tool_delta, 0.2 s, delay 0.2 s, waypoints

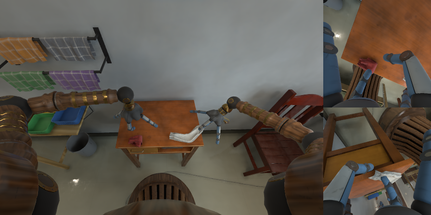R 301 871 434, -58 78 -24, -60 -61 -52, 38, tips 0 -28 179, 146 0 158, 0 30 180, -146 0 157. L -180 749 412, 0 100 0, 23 0 97, 56, tips 0 38 179, 145 0 158, 0 -38 179, -144 0 159. Base. Head 0 54. Camera 861, 0 81 58, 100 1 0

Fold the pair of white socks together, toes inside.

R499493496500500500485t500500500i500500500m501493497r500500500 L500500500501500499501t500500501i501500500m500500500r498500498 B500500500
